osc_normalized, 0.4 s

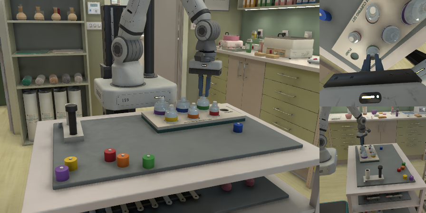R 418 194 95, -1 0 -100, -66 -75 1, 12. Base. Camera 1320 -330 351, -89 35 -29, 36 93 1

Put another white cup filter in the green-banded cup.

[0.002, 0.000, -0.009, 0.000, 0.000, 0.000, 0.52, 0.000, 0.000, 0.000]
